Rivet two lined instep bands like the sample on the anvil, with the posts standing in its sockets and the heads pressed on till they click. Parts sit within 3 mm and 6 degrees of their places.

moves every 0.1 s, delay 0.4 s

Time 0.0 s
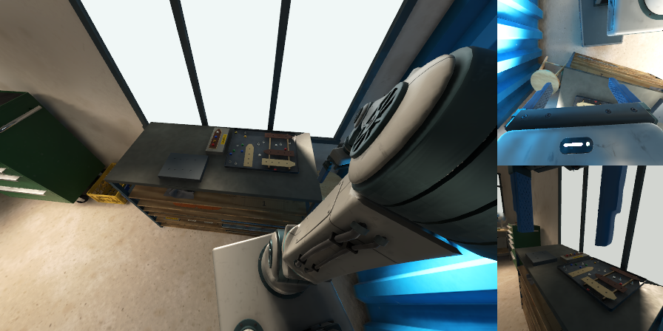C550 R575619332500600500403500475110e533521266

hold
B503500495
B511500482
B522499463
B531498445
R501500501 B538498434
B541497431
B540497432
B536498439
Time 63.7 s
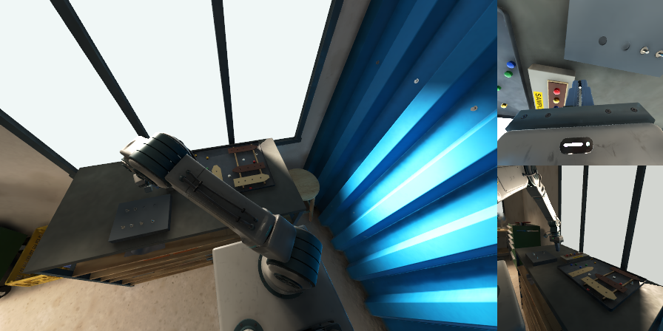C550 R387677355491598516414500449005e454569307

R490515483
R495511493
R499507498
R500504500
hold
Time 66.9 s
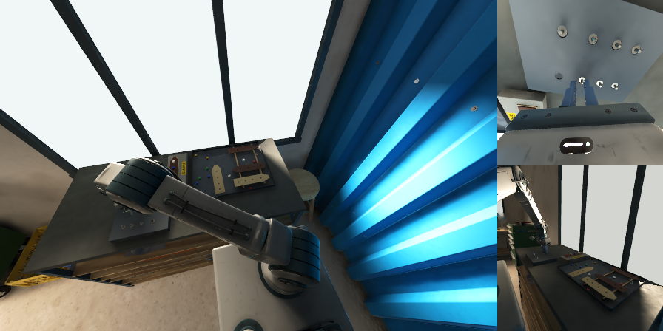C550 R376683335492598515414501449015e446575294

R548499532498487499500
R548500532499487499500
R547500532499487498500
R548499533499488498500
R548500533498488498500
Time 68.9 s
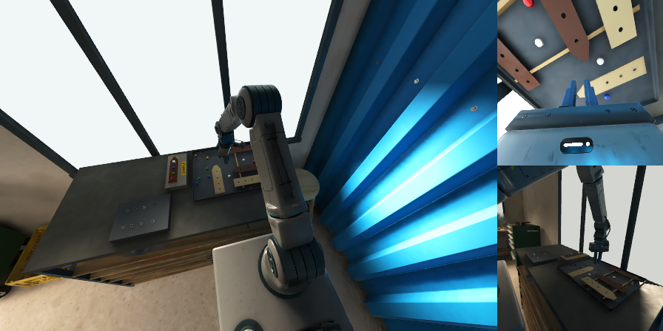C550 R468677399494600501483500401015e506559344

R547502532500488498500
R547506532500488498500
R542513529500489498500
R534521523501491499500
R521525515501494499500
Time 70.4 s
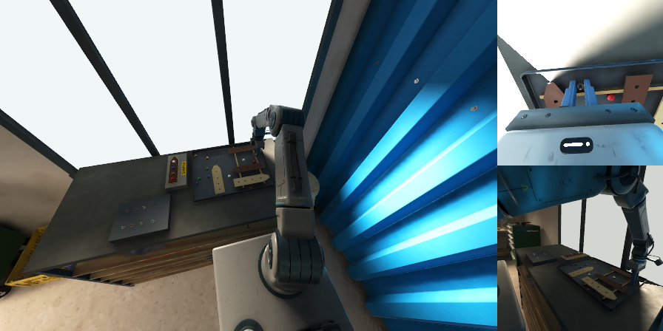C550 R513692430500600500523500403015e530583360

hold
hold
hold
R499499500500500500485
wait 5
R500494499
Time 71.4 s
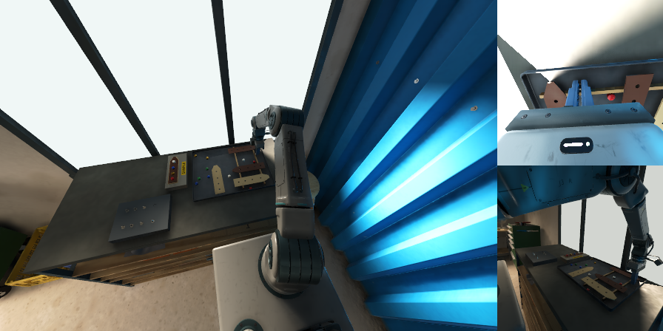C550 R512692430500600500523500403005e530583360

R499486499
R494475495
R487470490
R474470482e485470485
R464476474e479470484
R457485469
R455493467
R454499466
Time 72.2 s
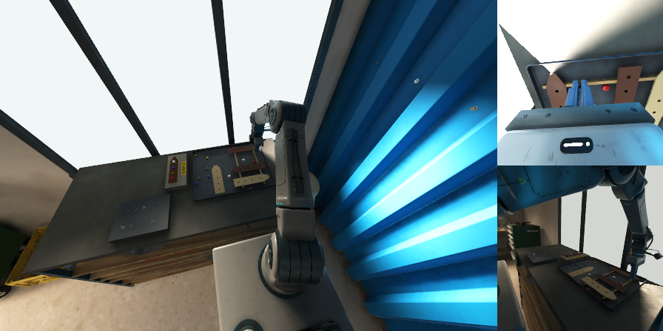C550 R510684428500600500523500403005e529576357

R454500466
R454500467
R455500467500499500500
R454500467
R454500467
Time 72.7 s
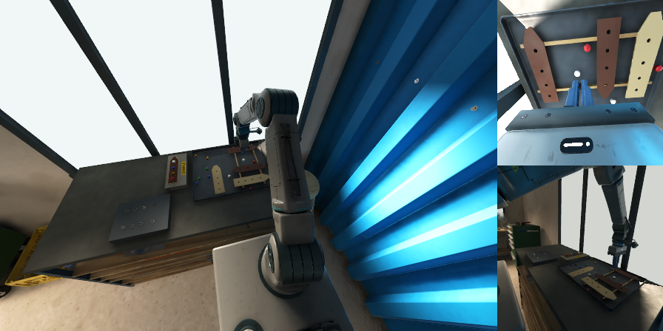C550 R489676413500600500523500403005e518564349

R454500467
R454500466
R454499466
R454500466
R454500467
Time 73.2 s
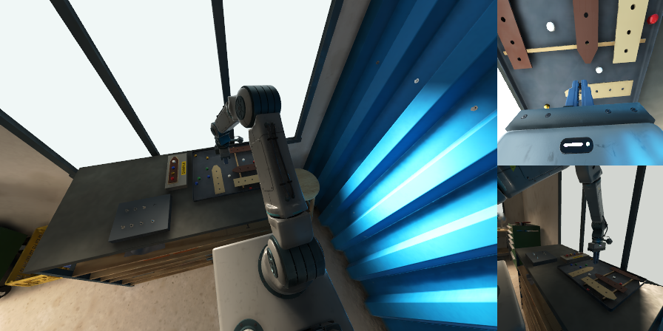C550 R468676397501600500524500403005e504559343

R454500467499499501500
R454500467
R454500467
R453500466
R454500466
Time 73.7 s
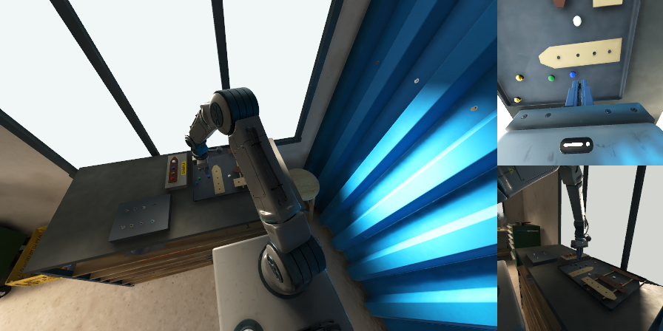C550 R442677378501600500524500403005e490558335

R455500466
R455500467
R454500466501499500500
R455502467
R458505470
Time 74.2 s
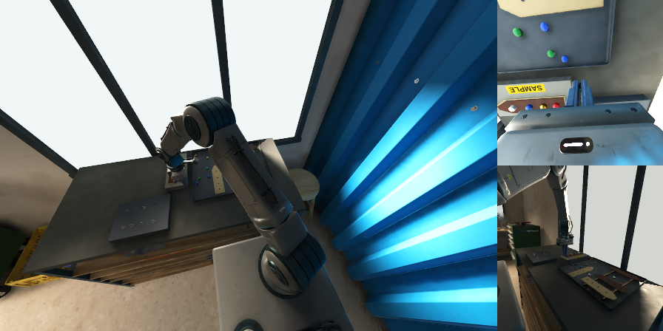C550 R418677360500600499525499403005e476560328

R464510474
R475514482
R484515489
R493512496
R498508498
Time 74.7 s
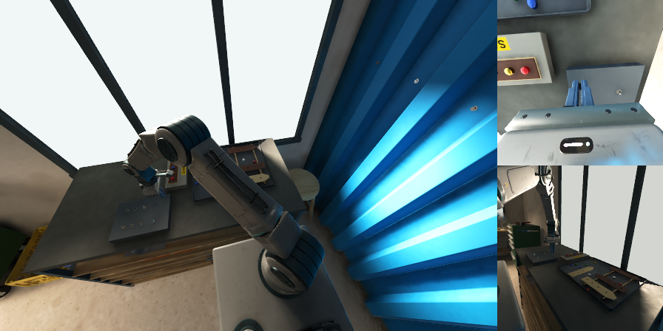C550 R396677343501600500526500403005e462567319

hold
hold
hold
R499502500
R498504500
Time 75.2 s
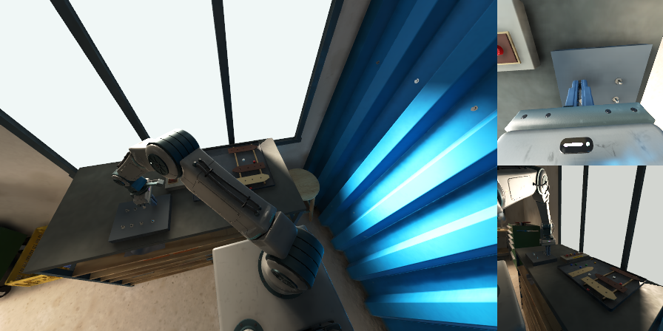C550 R388684338500600500526500403005e456574316

R498505499
R499504499
R500503499
R500503500
hold
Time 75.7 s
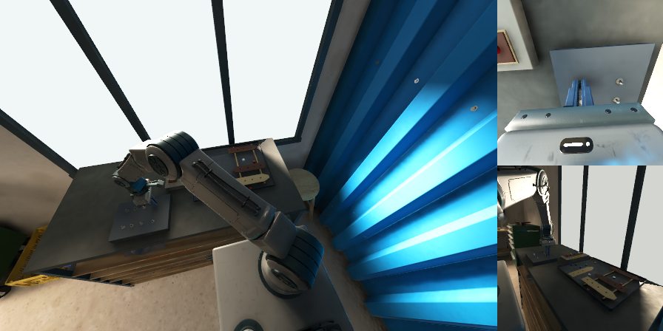C550 R387685338500600500526500403005e456575316

hold
R502503499
R503503499
hold
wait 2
R499503500
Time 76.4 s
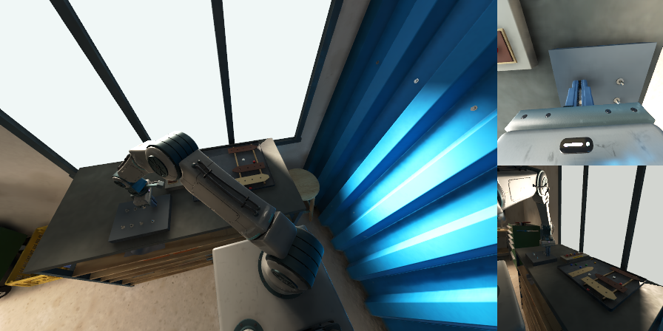C550 R387686337500600500526500403005e455575316

R497503500
R496503500
hold
hold
hold
R503503500
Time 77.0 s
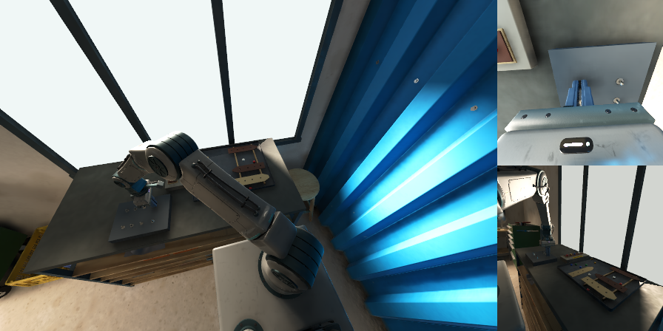C550 R387686337500600500526500403005e455575316

R505503501
R506503501
hold
R502503501
R502503501
hold
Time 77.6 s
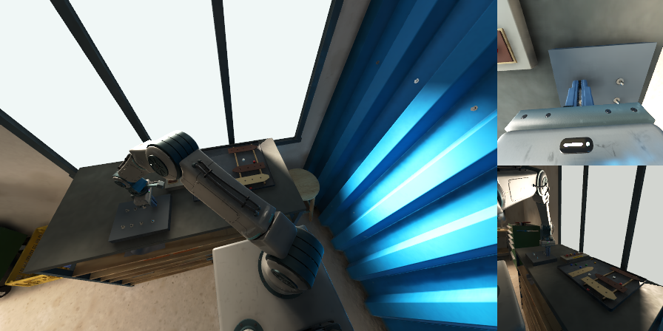C550 R387686338500600500526500403005e455575316

R500503502
R498503503
R496500502
R497500502500500500500
hold
hold
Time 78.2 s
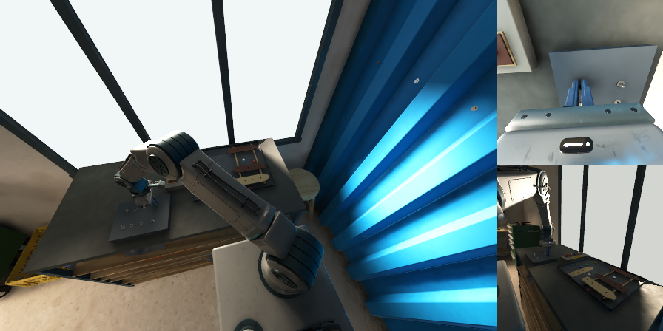C550 R388686338501600500526500403005e455575316

R498500501
R499500500
hold
R499500500500500501510
hold
R500500500
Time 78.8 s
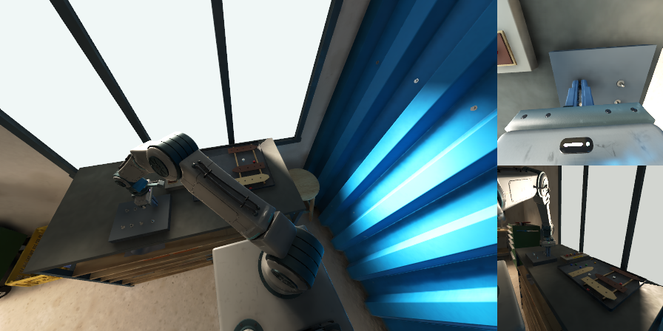C550 R388686338502600499526499403005e455576317

hold
R501499500
R500493500
R502486501
R512480505
R525479509500500500540
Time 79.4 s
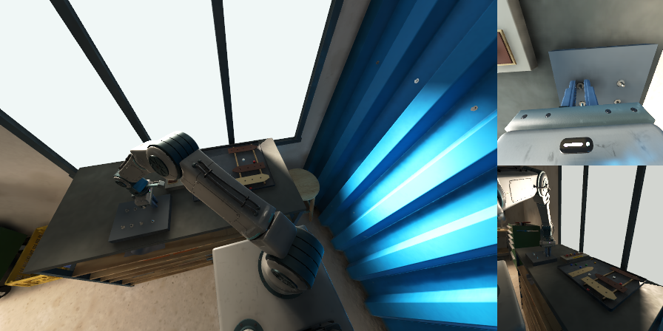C550 R388686338500600500526499403015e455576317

R539482514500501500540
R550489516500501500540
R555495518500500500513
R556498519
R555500519
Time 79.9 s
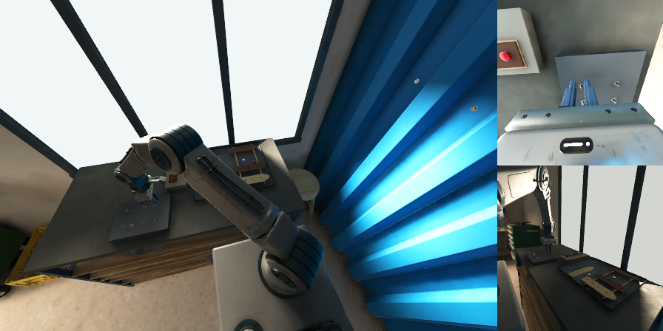C550 R392679340500600500526500403024e460569317

R555500519
R555500518
R555500518
R555500518500501499500
R555500519
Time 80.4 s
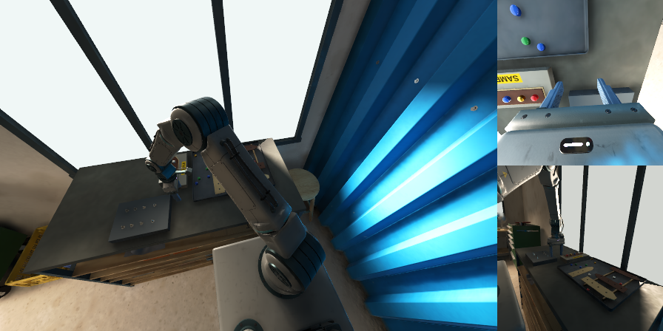C550 R419676349500600500525500403066e476556322

R555500519e529490506
R555500519500500500500e529491506
R555500518
R555499518
R555500519
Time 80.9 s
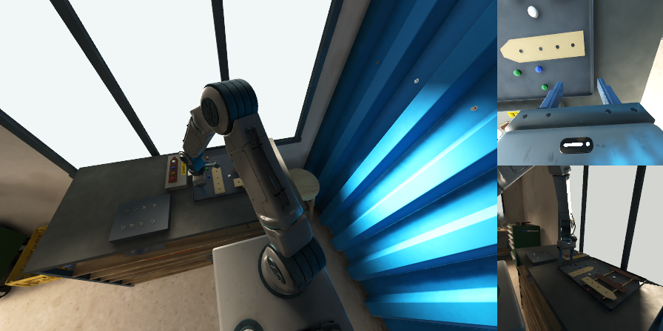C550 R447677359500600500525500403066e492549327

R556500519500501500500
R556501519
R555504518
R549510516
R541516514
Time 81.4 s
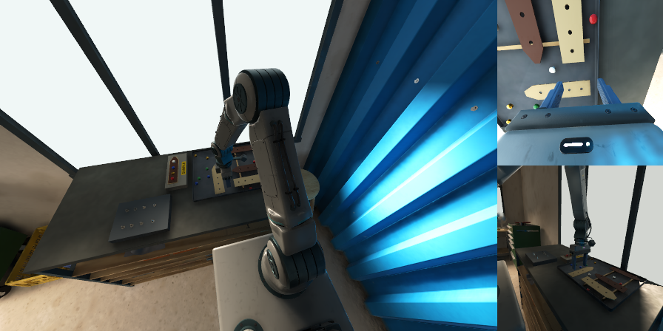C550 R475676369500600500525500403066e508545331

R527519510
R515519505
R505514502
R501508500
R500504500
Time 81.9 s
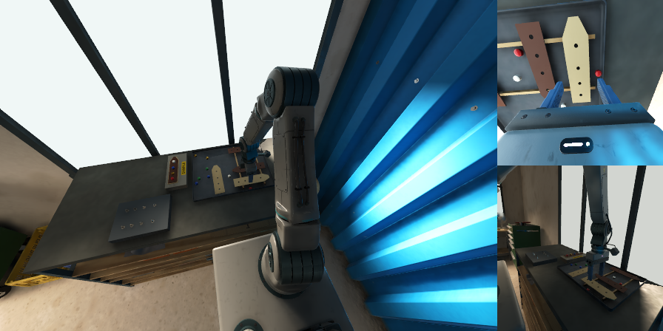C550 R501680377500600500524500403066e523547336

hold
hold
hold
R501504500
R501509500
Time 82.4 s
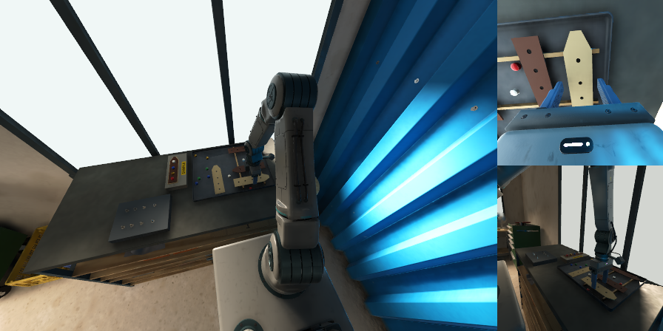C550 R505687379500600500524500403066e524551340

R501510500
R500507500
R500504500
R500502500
R500501500
hold
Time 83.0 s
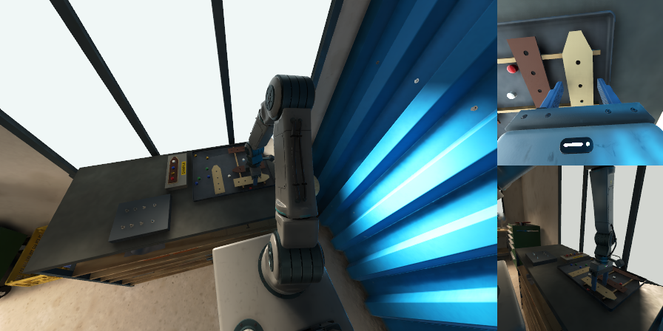C550 R506689379500600500524500403066e524553342

hold
R500500500500500500460
R500500500500500500460
R500500500500500500460
R500500500500500500490
R500500500500500500490
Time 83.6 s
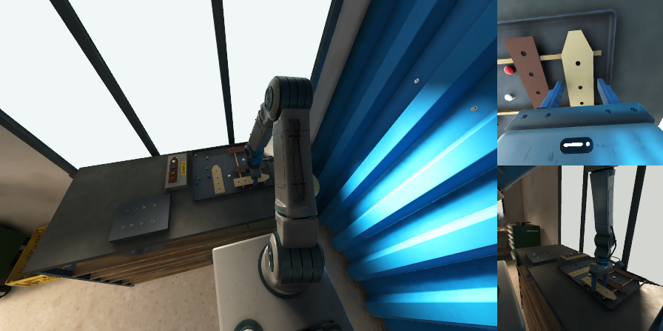C550 R506691379500600500524500403066e524554343

R500500500500500500490
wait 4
R500493500
R498486499
R493477496
R485472492
R471473486
R460479480
R453488477
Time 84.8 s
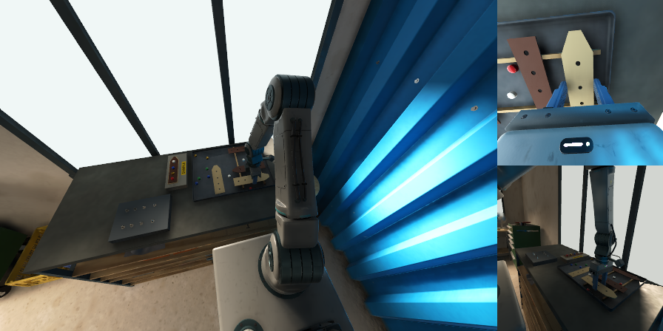C550 R505688379500600500524500403051e524552341

R451495476
R451500476
R451501475
R451500475
R451499476
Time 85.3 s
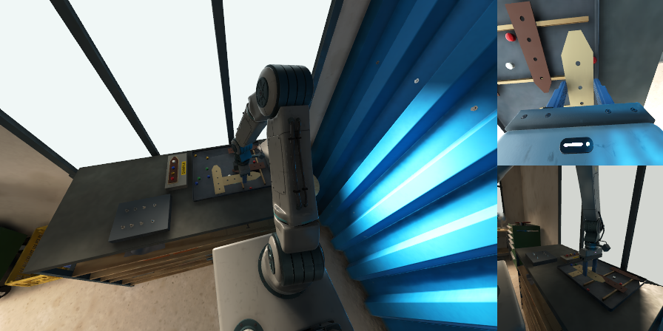C550 R493677372500600500524500403051e516544331

R451500476
R451500476
R451500475
R450499476
R451500476
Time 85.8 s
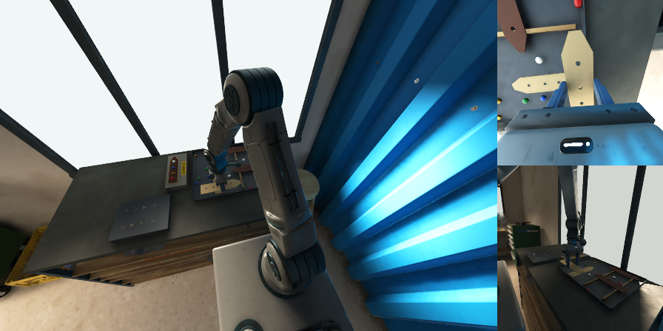C550 R465676358500600500524500403051e501544326

R451500476
R451500475e470510485
R451500475
R450500475
R451500476
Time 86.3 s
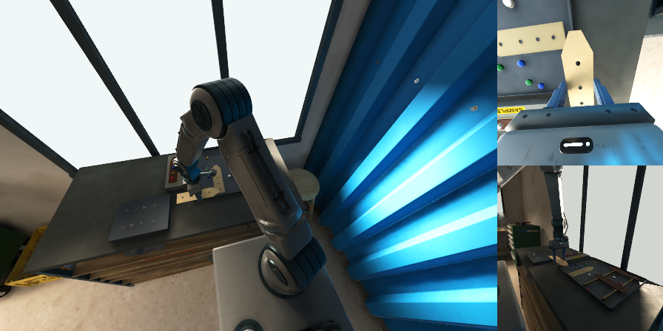C550 R440677345501600500524500403051e485547320

R451500476
R451500476
R451500475
R452501476
R456504478
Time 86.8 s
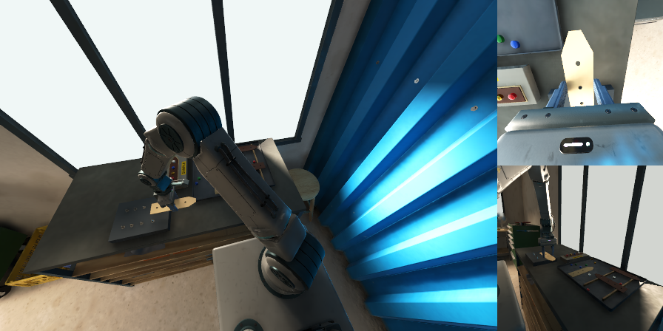C550 R414677332501600500524500403051e471553313

R461507482
R472510487
R482512491
R492510496
R497507499
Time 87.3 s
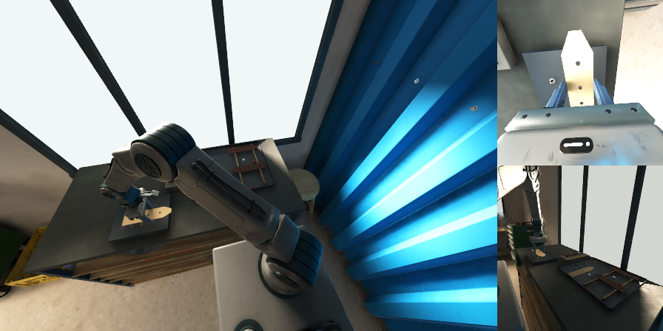C550 R390677320501600500524500403051e457564306

hold
hold
hold
hold
hold
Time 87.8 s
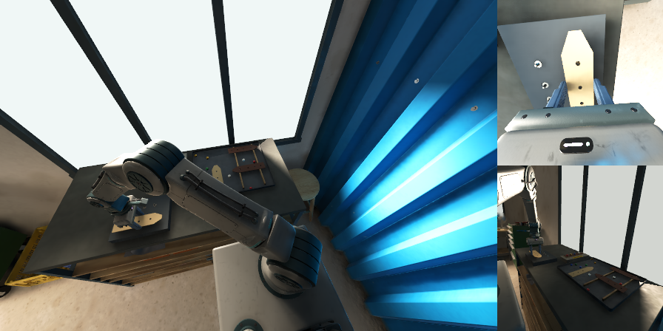C550 R381682316500600500524500403051e451572304

R501500500
R501500499
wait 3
R500502500
R501505500
R501506500
R501505500
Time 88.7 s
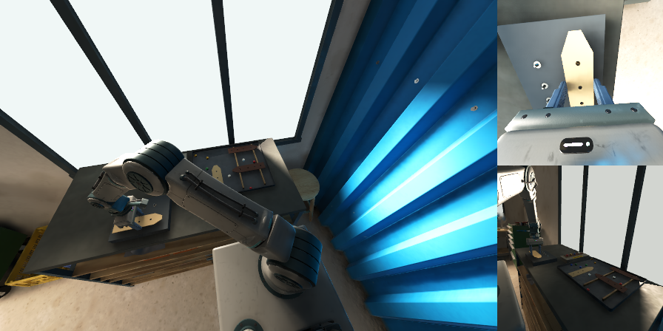C550 R381683315500600500524500403051e451572304

R500505500
R500506500
R500506500
R500505500
R500502501
